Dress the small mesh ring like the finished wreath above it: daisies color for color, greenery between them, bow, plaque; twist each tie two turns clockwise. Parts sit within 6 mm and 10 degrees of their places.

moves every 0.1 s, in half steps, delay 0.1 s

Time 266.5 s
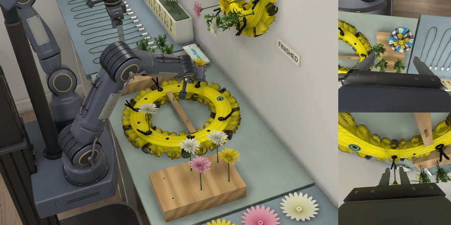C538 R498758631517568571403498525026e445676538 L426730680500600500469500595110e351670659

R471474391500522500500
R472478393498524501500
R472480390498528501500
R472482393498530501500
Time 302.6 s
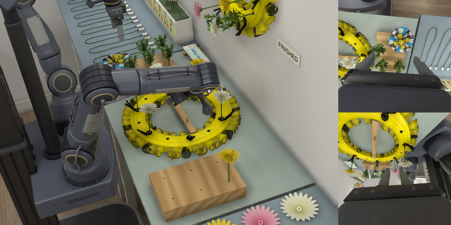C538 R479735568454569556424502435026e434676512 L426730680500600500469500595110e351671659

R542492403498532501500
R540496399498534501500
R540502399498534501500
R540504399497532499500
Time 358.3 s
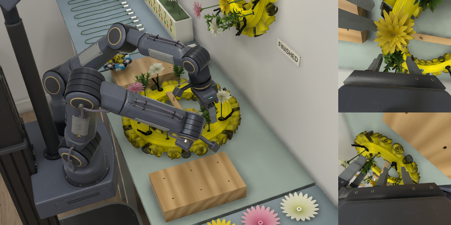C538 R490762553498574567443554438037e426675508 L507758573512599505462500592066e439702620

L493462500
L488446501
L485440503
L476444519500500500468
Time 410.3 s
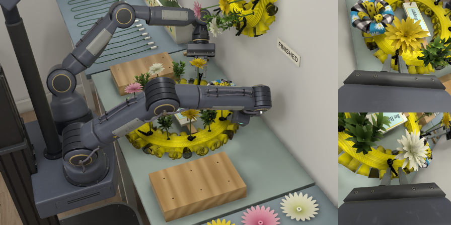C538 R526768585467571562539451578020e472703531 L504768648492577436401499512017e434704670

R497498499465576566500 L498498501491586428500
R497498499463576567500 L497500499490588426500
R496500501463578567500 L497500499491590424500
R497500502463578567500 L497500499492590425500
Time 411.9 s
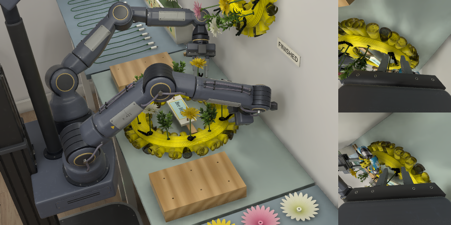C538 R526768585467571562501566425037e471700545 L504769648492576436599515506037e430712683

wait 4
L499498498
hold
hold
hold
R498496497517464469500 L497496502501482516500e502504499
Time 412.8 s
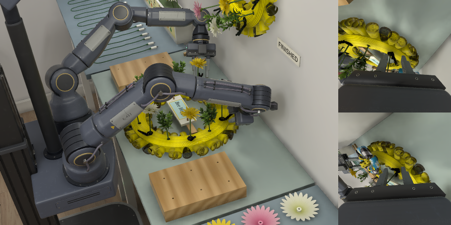C538 R526768585467571562501566425037e471700545 L504768648492576436599515506037e431712683

R498492494533428438500 L496492505504464531500
R499494496540416428500 L495492503505456535500
R499496498540416428500 L497496499505456535500
R499498498541414425500 L497500499503456537500
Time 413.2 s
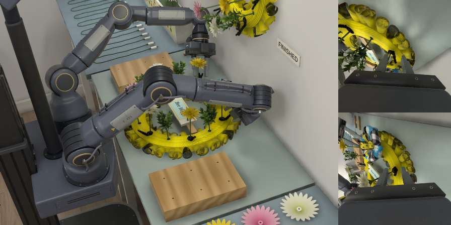C538 R526767585466571562562566457037e471701541 L504767648492577436588535531037e430711682

R499498498539416427500 L497498499502458535500
R498498501541414425500 L498498501505458535500
R497498499540416428500 L497498499505458535500
R497498499539416427500 L497498499505458535500
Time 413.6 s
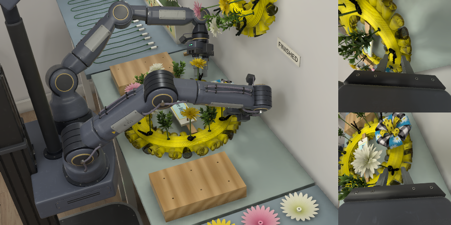C538 R526767585466571562594523525037e471701537 L504768648492577436561554557037e431710681

R497498499539416427500 L497498499505458535500
R497498499539416427500 L497498499503458537500
R499500498539414427500 L497500499503456537500
R498498501541414425500 L497500499505456535500
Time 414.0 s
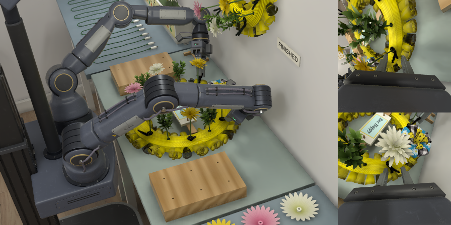C538 R526767584467572562556462574037e472702532 L504767648492576436523564573037e431708679

R498498501540416428500 L497498499504458534500
R497498499539416429500 L497498499504458534500
R497498499540416428500 L498498501505458535500
R497498499541416425500 L499498498503458537500
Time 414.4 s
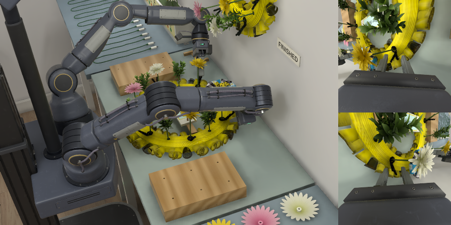C538 R526767585466571562477430568037e473705528 L504768648492577436482562576037e431707677

R497500499541414425500 L497500499503456537500
R498498501539414427500 L497500499505456535500
R497498499538418428500 L498498501505458535500
R496498501541414425500 L497498499503458537500
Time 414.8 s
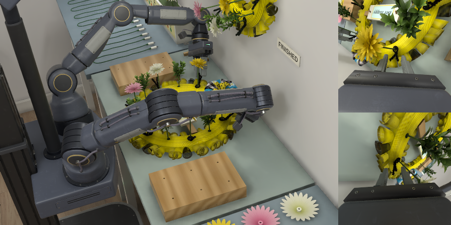C538 R526767585466571562414450512037e473707523 L504768648492577436443549566037e432706675

R497498499541414425500 L497498499505456535500
R498500501539416427500 L499498498505456535500
R497498499541414425500 L497498499505458535500
R497498499541414425500 L498500501503458537500
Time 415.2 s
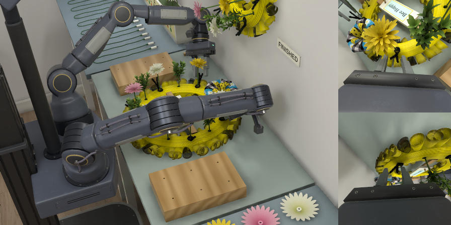C538 R526767585467572562416508446037e474710519 L504767648492577436414527543037e433705673

R498500501540416428500 L498500501504458534500
R497502502539418429500 L496502498504458534500
R495504506537422433483 L495504493504460534480
R495504503524452457500 L497504495502476520500
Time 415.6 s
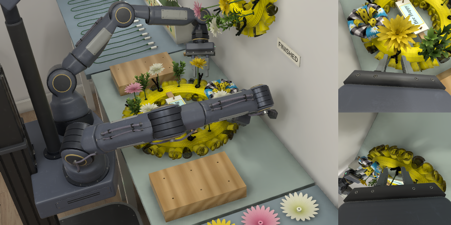C538 R526768585466571562480558421037e475715516 L503768648492576436401501514037e433704671

R497500502
R497498499501498497500 L498498501500498500500
hold
hold
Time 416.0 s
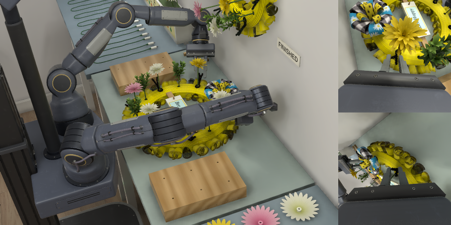C538 R526768585467571562499565424020e475716514 L504768647492576436400495506018e433704670

hold
hold
hold
R498498501484534530500 L497498499498528477500
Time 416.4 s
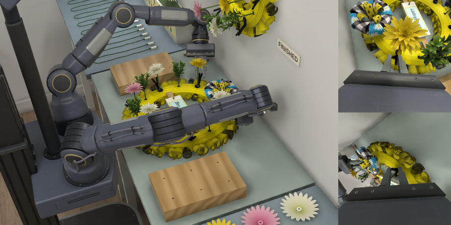C538 R526768585467571562499565424020e475716514 L504768648492576436400495506017e433704670

R497498502467570562500 L496498501495554455500
R497496502460584572500 L496498501494564446500
R497498499460584572500 L497500502494564446500
R497498499460586572500 L498500501493566444500
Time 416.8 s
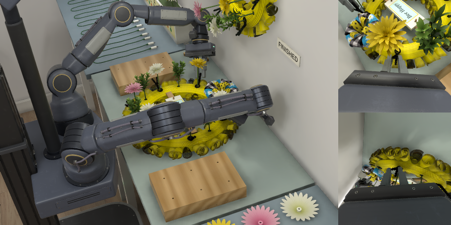C538 R526768585467571562439533428020e475713517 L503768648492577436413526542017e433704672

R497498499460584572500 L497500499492566447500
R497500502461584573500 L497500499494566446500
R497500502459584575500 L497498499493566444500
R496498501459586575500 L498498501493566444500
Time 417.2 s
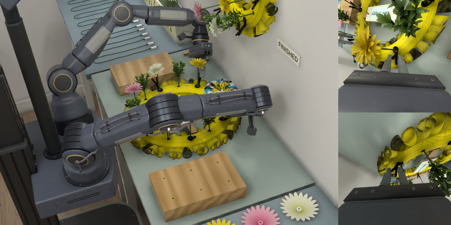C538 R526768585467571562406473480020e474709521 L503768647492576436460556572017e432706675

R497498499460584572500 L498498501494564446500
R497498499460584572500 L497498499494564446500
R498498501461584573500 L497500499494564446500
R497498502462584572500 L497500499494564446500
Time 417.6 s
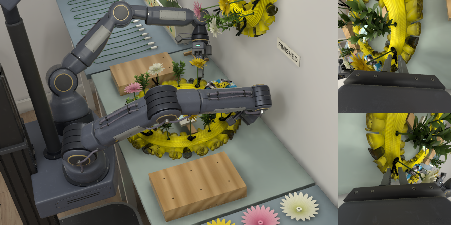C538 R526768585467572561443433547020e473706525 L503768648492577436523564574017e431707678

R498500501461586573500 L497498499493566444500
R499498498460584572500 L497498499492566447500
R497498499460584572500 L497498499494566446500
R497498499460584572500 L497498499494564446500
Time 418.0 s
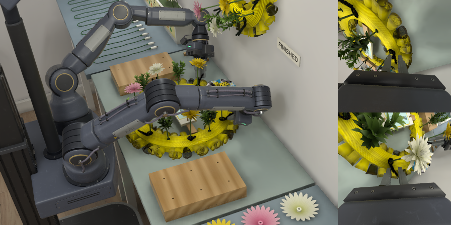C538 R526768585467571562523443579020e472704530 L503769648492576436577546545017e431710681

R497498499461586573500 L497498499493564444500
R497498499461584573500 L498500501494564446500
R497498499461584573500 L497498499494566446500
R498500501460584572500 L497498499494564446500
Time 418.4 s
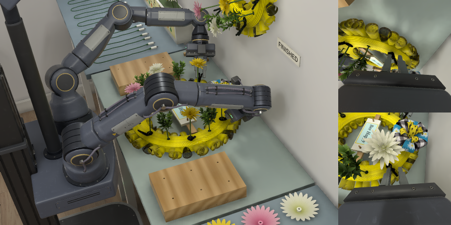C538 R526768585466571562586497551020e472702534 L503768648492577436600509498017e430712684

R496500501460584572500 L497498499494564446500
R496500501461584573500 L497500499494566446500
R497498499463578567517 L497500499494562449520
R498498501476550543500 L497498499494538467500
